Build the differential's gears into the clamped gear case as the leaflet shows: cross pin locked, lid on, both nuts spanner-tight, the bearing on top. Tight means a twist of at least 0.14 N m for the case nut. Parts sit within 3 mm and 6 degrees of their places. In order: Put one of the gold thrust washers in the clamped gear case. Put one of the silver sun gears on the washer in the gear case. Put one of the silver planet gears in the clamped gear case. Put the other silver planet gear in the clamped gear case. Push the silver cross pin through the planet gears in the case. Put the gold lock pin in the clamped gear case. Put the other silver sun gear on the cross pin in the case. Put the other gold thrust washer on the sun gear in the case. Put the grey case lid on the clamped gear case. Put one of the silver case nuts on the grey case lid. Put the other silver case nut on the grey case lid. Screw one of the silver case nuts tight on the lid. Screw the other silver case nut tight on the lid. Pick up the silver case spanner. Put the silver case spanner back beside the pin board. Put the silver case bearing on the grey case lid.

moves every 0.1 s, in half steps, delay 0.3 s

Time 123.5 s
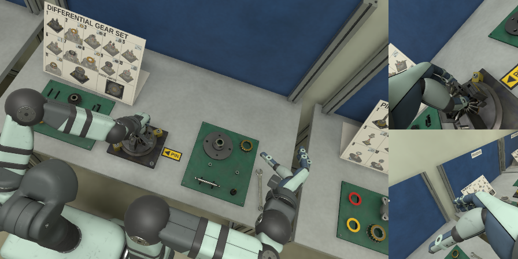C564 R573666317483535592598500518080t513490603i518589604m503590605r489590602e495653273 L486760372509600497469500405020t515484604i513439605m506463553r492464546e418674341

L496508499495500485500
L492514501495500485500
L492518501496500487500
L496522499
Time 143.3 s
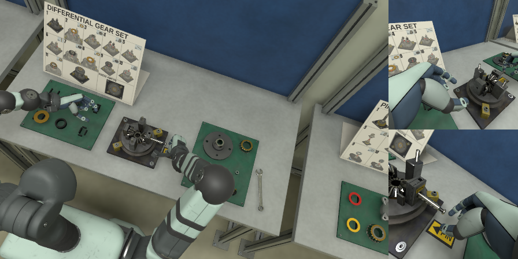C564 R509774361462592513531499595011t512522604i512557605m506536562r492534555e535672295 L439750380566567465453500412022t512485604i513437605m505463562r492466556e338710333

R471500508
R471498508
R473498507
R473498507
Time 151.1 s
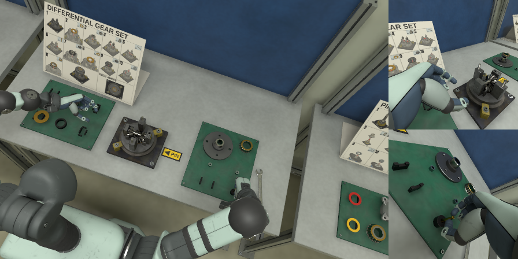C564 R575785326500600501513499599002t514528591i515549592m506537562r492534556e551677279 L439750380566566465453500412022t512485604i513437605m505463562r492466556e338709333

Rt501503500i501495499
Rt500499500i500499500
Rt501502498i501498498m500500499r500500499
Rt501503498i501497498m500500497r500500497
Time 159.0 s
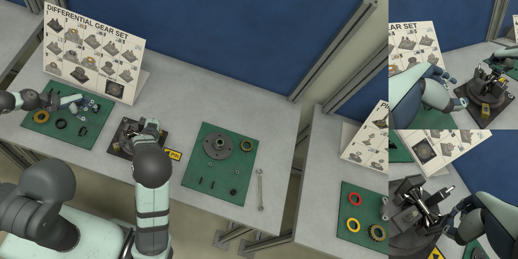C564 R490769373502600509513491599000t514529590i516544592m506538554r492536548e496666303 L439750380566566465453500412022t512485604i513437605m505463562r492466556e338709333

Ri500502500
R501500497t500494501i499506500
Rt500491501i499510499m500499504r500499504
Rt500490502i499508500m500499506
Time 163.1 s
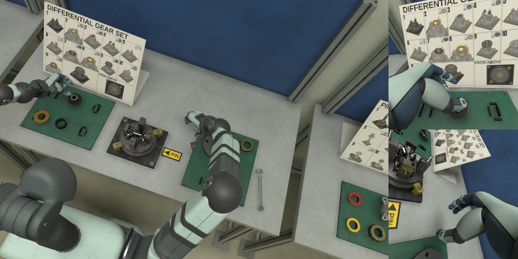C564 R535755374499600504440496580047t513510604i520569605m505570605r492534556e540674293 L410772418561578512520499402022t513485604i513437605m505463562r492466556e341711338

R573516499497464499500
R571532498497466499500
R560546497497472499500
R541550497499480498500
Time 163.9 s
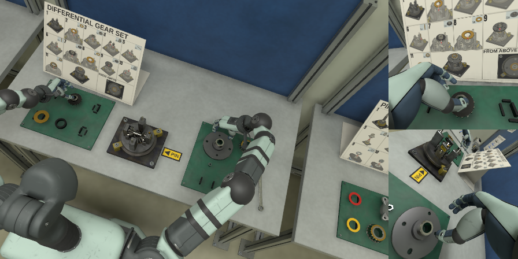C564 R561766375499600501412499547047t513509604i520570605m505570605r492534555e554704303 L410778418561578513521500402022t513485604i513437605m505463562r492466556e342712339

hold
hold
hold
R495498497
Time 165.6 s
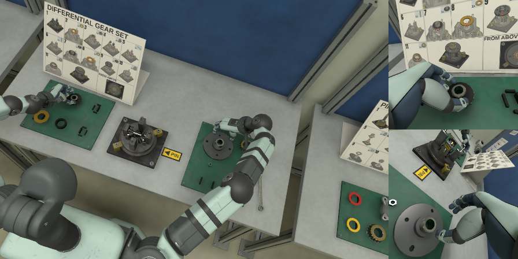C564 R561767375499600501411499546047t513509604i520570605m505570605r492534555e554704303 L410788418561578513521500402022t513485604i513437605m505463562r492466556e343716341

Lt499497500i499503500
Lt499495500i499504500
Li500504500
Lt499496500i500504500
Lt499496500i500505500
hold
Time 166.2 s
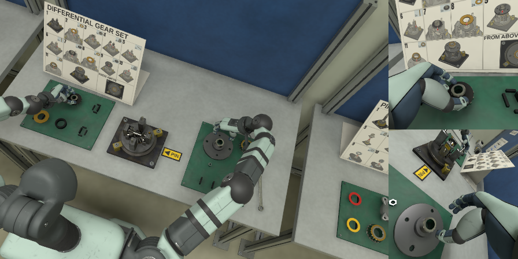C564 R561767375499600501411499546047t513509604i520570605m505570605r492534555e554704303 L410788418561578513521500402018t513482604i513439605m505463562r492466556e343716341

Lt499501500i500505500
Lt499500500i500501500
Lt500494499i501506499m500500499r500500499
Lt500487497i501510497m500500497r500500497
Lt501482495i502514495
Li502514496m500500497
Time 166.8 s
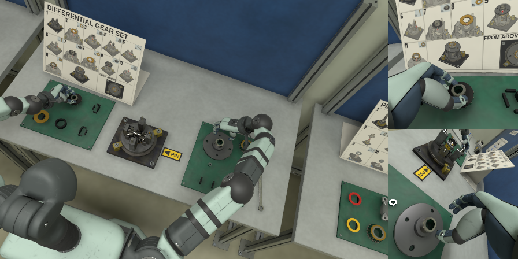C564 R561767375499600501411499546047t513509604i520570605m505570605r492534555e554704303 L410788418561578513521500402015t513481605i513443605m505463562r492466556e343716341

Li502514496m500500497r500500498
Lr500500498
Lt500485496m500500497r500500498
hold
Lm500500497r500500498
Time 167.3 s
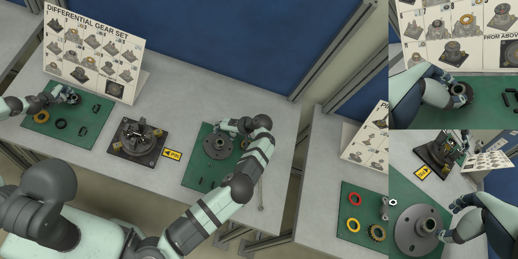C564 R561767375499600501411499546047t513509604i520570605m505570605r492534555e554704303 L410788418561578513521500402012t514479604i513444605m505463558r492466552e343716341

L499496498
L499488498
L499482498t500487497i501513497m500499498r500499498
L501476497t501489497i501511497
L504470494t502487497i501513496
L510458491500502500500t503486496i503515495r500499499
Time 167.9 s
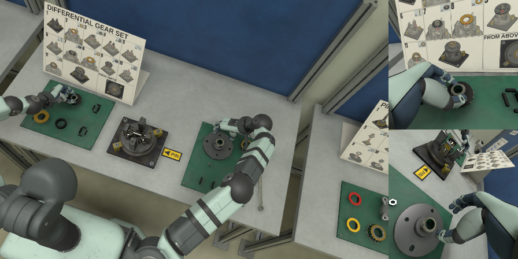C564 R561768375499600501411499546047t513509604i520570605m505570605r492534555e554704303 L410787418561578513521500402012t512478604i513443605m506463554r492466549e343716341

L520442485500504500500t503485496
L536428475500506500500r500499499
L555428463500510500500
L575442452500512500500
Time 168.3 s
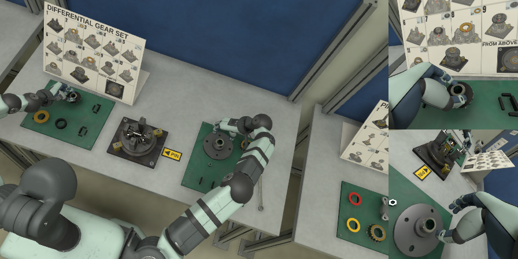C564 R561767375499600501411499546047t513509604i520570605m505570605r492534555e554704303 L411780417561578512520500402013t513479604i513444605m506462553r492465547e342713339

L585454444500514500500
L589460443500514500500
L589460443500514500500
L590458441500516500500e553458527
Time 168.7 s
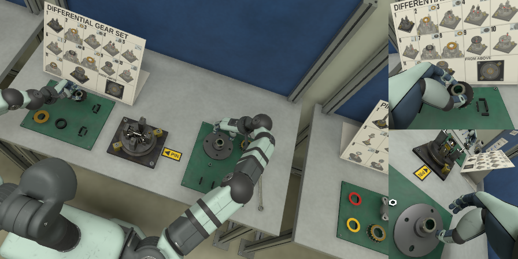C564 R561767375499600501411499546047t513509604i520570605m505570605r492534555e554704303 L427766407562578507511500401013t513479604i514444605m506462553r492464547e345706341

L588458441500514500500
L586462442500514500500
L590468441500516500500
L592478440500516500500
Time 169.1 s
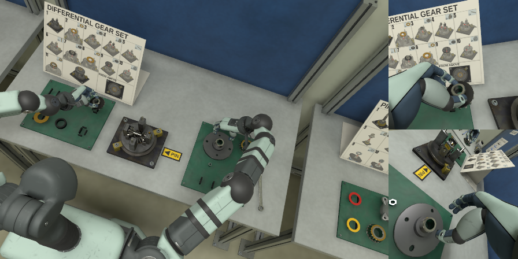C564 R561767375499600501411499546047t513509604i520570605m505570605r492534555e554704303 L446758395562578500501500400013t513479604i514444605m506462553r492464547e355696346

L590488441500514500500
L586496442500514500500e583480523
L574500450499512498500e571490518
L557500462501510497500
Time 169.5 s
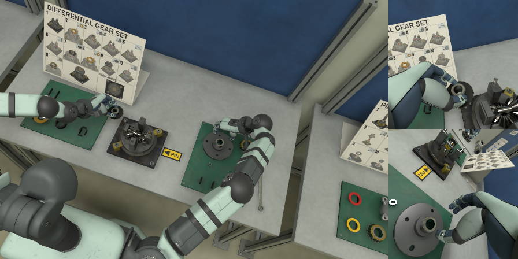C564 R561767375499600501411499546047t513509604i520570605m505570605r492534555e554704303 L463753384562579494491500400013t513479604i514444605m506462553r492464547e372686350

L532500475
L511498488500502500500
hold
Lt503484496i501514496
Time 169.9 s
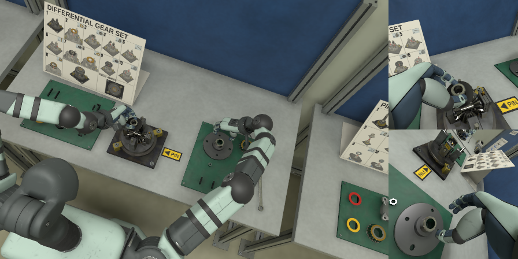C564 R561768375499600501411499546047t513509604i520570605m505570605r492534555e554704303 L478754375561578490483500401013t513479604i514444605m506462553r492464547e384684352

R497498497
hold
L497496499
L496496499
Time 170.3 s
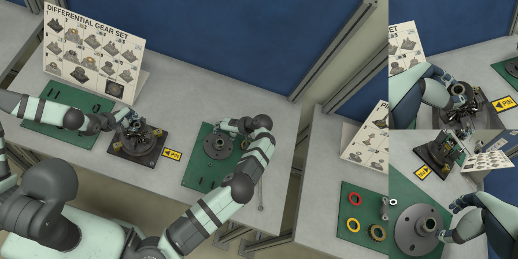C564 R561767375499600501411499546047t513509604i520570605m505570605r492534555e554704303 L479754374561578489483500402013t514478604i513443605m506462553r492464547e385684352

L494496500
hold
hold
hold
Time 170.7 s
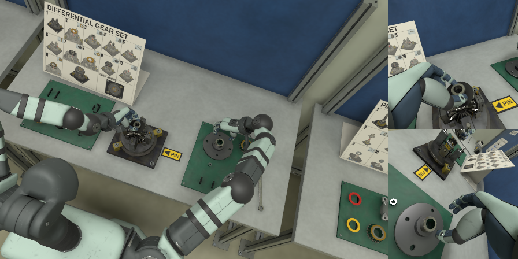C564 R561768375499600501411499546047t513509604i520570605m505570605r492534555e554704303 L479754374561579489483500402012t514478604i512443605m506462553r492464547e384684352

L499510496503500497500
L499522496
L497530499503500497500
L497532499
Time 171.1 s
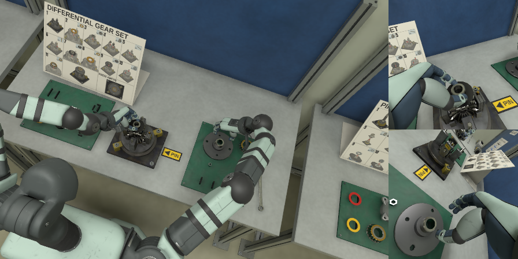C564 R561768375499600501411499546047t513509604i520570605m505570605r492534555e554704303 L479754374561578489483500402012t514478604i512443605m506462553r492464547e384685352

L497528499500500500500
L497518499t501485496
L497512499
L497512497
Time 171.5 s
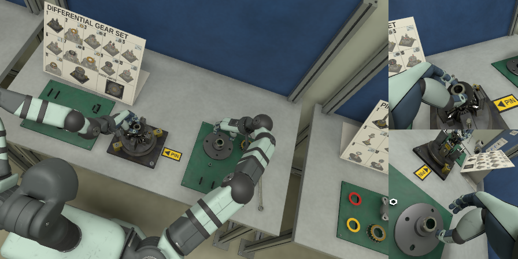C564 R561768375499600501411499546047t513509604i520570605m505570605r492534555e554704303 L479761374562578491483502402012t514478604i512443605m506462553r492464547e385689355

L497512497
L497512499
L497508499
hold
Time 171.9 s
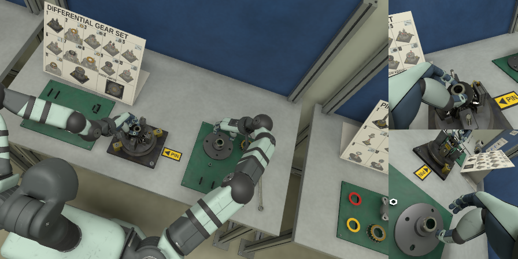C564 R561768375499600501411499546047t513509604i520570605m505570605r492534555e554704303 L479764374562578491483502402013t514478604i512443605m506462553r492464547e386691356

hold
Lt500485496
hold
Lt500489497i502512497
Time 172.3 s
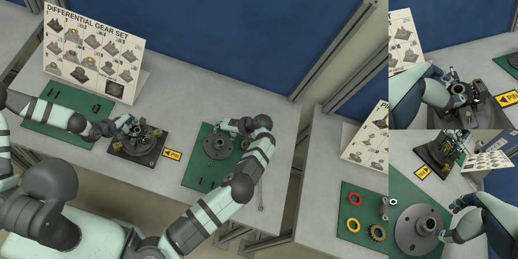C564 R561768375499600501411499546047t513509604i520570605m505570605r492534555e554704303 L479766374562578491483502402013t514478604i512443605m506462553r492464547e386691357

Lt500496499i501504499
Lt500501500i500499500
hold
Lt500501500i500499500
hold
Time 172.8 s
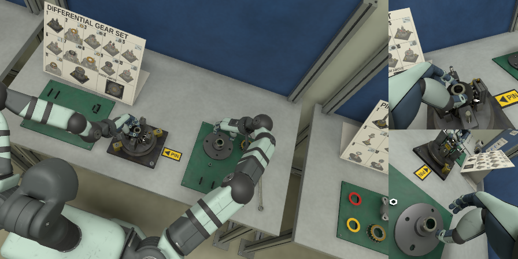C564 R561768375499600501411499546047t513509604i520570605m505570605r492534555e554704303 L479766374562578491483502402014t514479604i512442605m506462553r492464547e386691357

Lt500503500i500497500
Lt500505500i500495500m500501503r500501502
Lt499504500m500500505r500502505
Lt499503500i500498500m500500505r500502507
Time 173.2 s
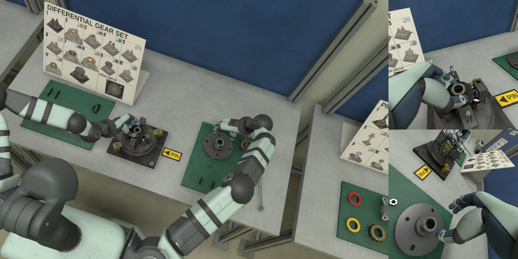C564 R561768375499600501411499546047t513509604i520570605m505570605r492534555e554704303 L479766374562578491483502402016t514481604i512440605m506462553r492464547e386691357

L499498498m500500505
L499488498t499501500m500500505r500500504
L497476499t499501500m500501504
L497468497
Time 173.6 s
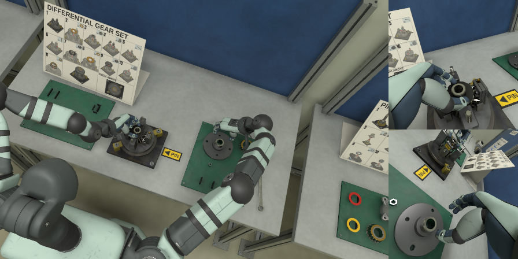C564 R561768375499600501411499546047t513509604i520570605m505570605r492534555e554704303 L479766374562578491483502402022t513484604i512436605m506463558r492466553e386691357

L497466497
L499460498
L497456499
L497470499
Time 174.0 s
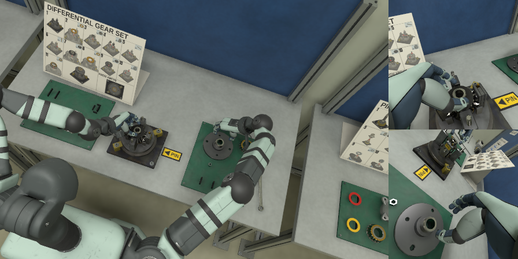C564 R561767375499600501411499546047t513509604i520570605m505570605r492534555e554704303 L478759374562578491483502402022t513485604i512436605m506464562r492466555e385688355

hold
hold
hold
Lt500501500i500499500
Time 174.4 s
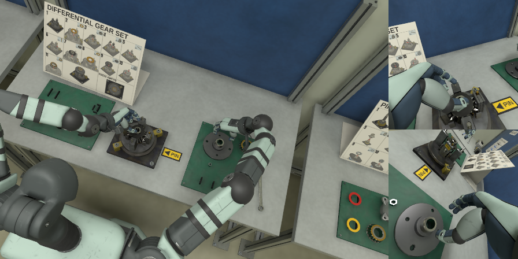C564 R561767375499600501411499546047t513509604i520570605m505570605r492534555e554704303 L478754374562578491483502402022t513485604i512436605m506464562r492466555e384684352

Lt500506501i500492501
Lt500515501i500483501
Lt500522499i500480499
Lt500520498i501483497
hold
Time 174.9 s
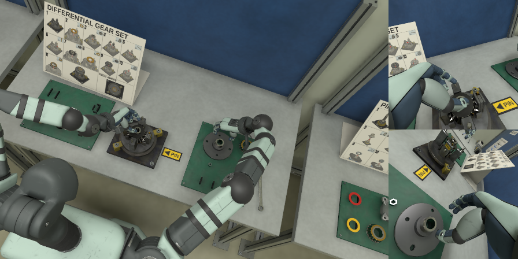C564 R561768375499600501411499546047t513509604i520570605m505570605r492534555e554704303 L479754374562578491483502402027t513488605i512432606m506464562r492466555e384684352

hold
hold
hold
L476496504503506503500t500497501i499504500e469514502
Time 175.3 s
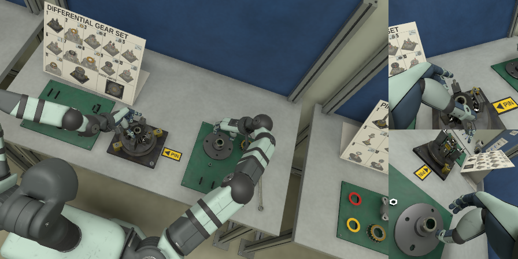C564 R561768375499600501411499546047t513509604i520570605m505570605r492534555e554704303 L479754374562578491483502402058t512510603i513414605m506464562r492466555e384684352

L449496511507512508500t500493501i499505499
L419494516509518514500t500491499i500504499
L401494520510524518500
L394500523510526518500t500495496i500503495
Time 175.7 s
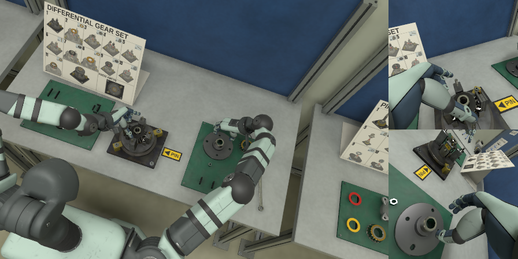C564 R561768375499600501411499546047t513509604i520570605m505570605r492534555e554704303 L474754375560580490478504402054t513508604i512418606m506464562r492466555e378686352

L394508523512526517500t500496494i500505494
L394516523513526519500t500491501i500508501
L396522522513526519500t500500499i500499499
L396528522513526519500t500496499i500503500e439552463
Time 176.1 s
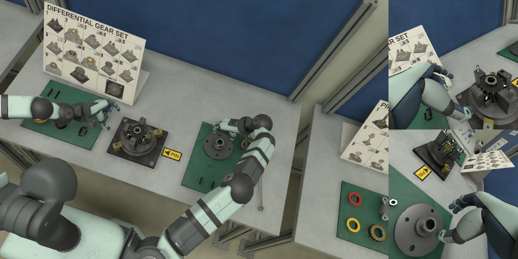C564 R561767375499600501411499546047t513509604i520570605m505570605r492534555e554704303 L449755381545588487459508409041t513498600i513425600m506464562r492466555e356692344

L398530521511526520500t501488496i501512496m500500498r500500498e446552465
L398528521511524520500t501479495i502521495m500500497
L398528521513524519500t500504499i500496500m500500501r500500501
L398528521513524519500t500503500i500496500m500500501r500500501
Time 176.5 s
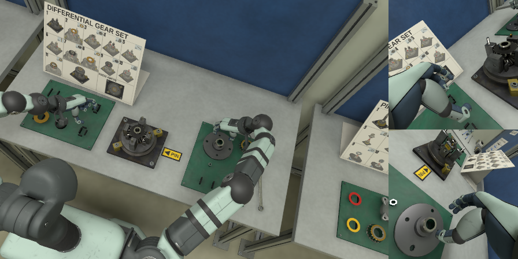C564 R561767375499600501411499546047t513509604i520570605m505570605r492534555e554704303 L426761386530595488441508419028t513489599i513433600m506464561r492466554e341704335

L399528521513524521500t499515500i499485500m500500502r500500502
L399528521513526521500
L399530521511526520500t498506499
L405542519510524518500t500502499
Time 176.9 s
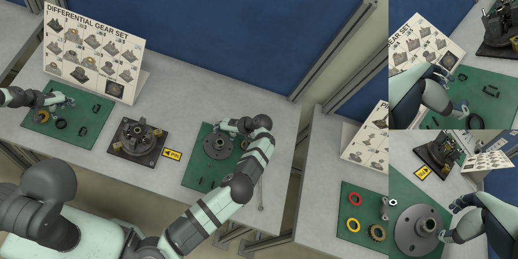C564 R561767375499600501411499546047t513509604i520570605m505570605r492534555e554704303 L407767390517598492429507430030t513491598i513431599m506464562r492466555e334713328

L417552517509520516500t500501500
L442554509508514512500
L463548504505508509500
L484528501
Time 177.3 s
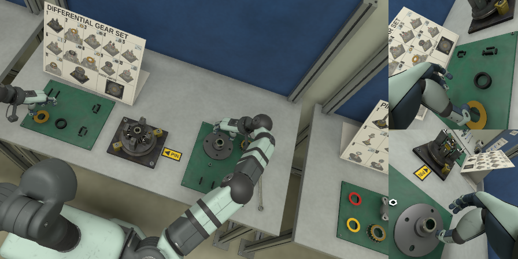C564 R561767375499600501411499546047t513509604i520570605m505570605r492534555e554704303 L385778395503600498417501445040t512497598i513425599m506464562r492466556e331718325

L496508499501502502500
hold
hold
hold
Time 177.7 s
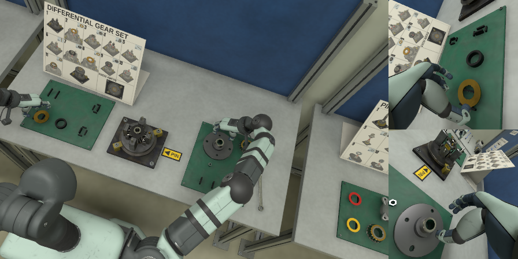C564 R561767375499600501411499546047t513509604i520570605m505570605r492534555e554704303 L381783396500600499415500447040t512497598i513425599m506464562r492466556e331719325

hold
L503498497
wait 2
L501498496
hold
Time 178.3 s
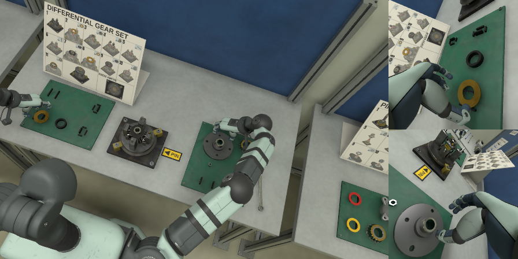C564 R561767375499600501411499546047t513509604i520570605m505570605r492534555e554704303 L382783396500600499415500447040t512497598i513425599m506464562r492466556e331719325

hold
L499506498502494499500
L499518498502488499500
L499524496500488500500
L499524496500490500500
L499522496500494500500
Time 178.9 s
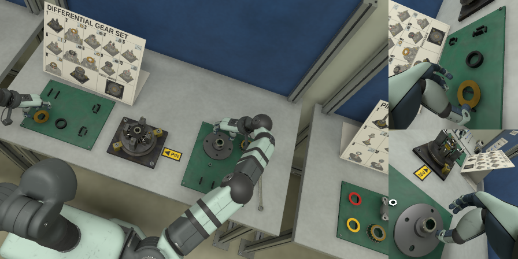C564 R561767375499600501411499546047t513509604i520570605m505570605r492534555e554704303 L382784396500600500417500445040t512497598i513425599m506464562r492466556e331721324

L501522496
L499520498
L499518498
hold
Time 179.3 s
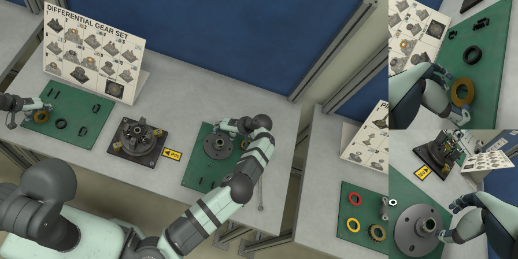C564 R561767375499600501411499546047t513509604i520570605m505570605r492534555e554704303 L382790395500600500420500440040t512497598i513425599m506464562r492466556e331722324

L501502497
hold
L499500496
Lt501498498i500501498
